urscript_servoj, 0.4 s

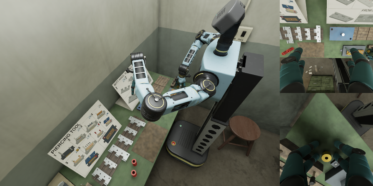R joints 61 60 -118 123 -138 59 127, 264 -218 15, 1 0 -100, -70 72 -1, 36, tips 18 -26 131, 19 26 131, -19 26 131, -19 -26 131. L joints 112 61 -100 114 -76 94 -37, 424 236 362, 0 0 -100, 0 -100 0, 112, tips 19 66 131, 19 -66 131, -19 -66 131, -19 66 131. Torso joints 790. Base. Camera 84 742 1002, 37 -54 -75, -87 -49 -8
servoj([1.0703, 1.0474, -2.0557, 2.1543, -2.4030, 1.0306, 2.2172]) # right
rq_move(174) # right
set_thumb([0.018, -0.026, 0.131]) # right
set_index([0.019, 0.026, 0.131]) # right
set_middle([-0.019, 0.026, 0.131]) # right
set_ring([-0.019, -0.026, 0.131]) # right
servoj([1.9595, 1.0599, -1.7436, 1.9964, -1.3313, 1.6466, -0.6422]) # left
rq_move(0) # left
set_thumb([0.019, 0.066, 0.131]) # left
set_index([0.019, -0.066, 0.131]) # left
set_middle([-0.019, -0.066, 0.131]) # left
set_ring([-0.019, 0.066, 0.131]) # left
set_torso([0.790])
set_base([0.000, 0.000, 0.0000])

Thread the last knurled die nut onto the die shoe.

rq_move(240) # right
set_thumb([0.018, -0.015, 0.129]) # right
set_index([0.019, 0.012, 0.127]) # right
set_middle([-0.019, 0.011, 0.127]) # right
set_ring([-0.019, -0.011, 0.128]) # right
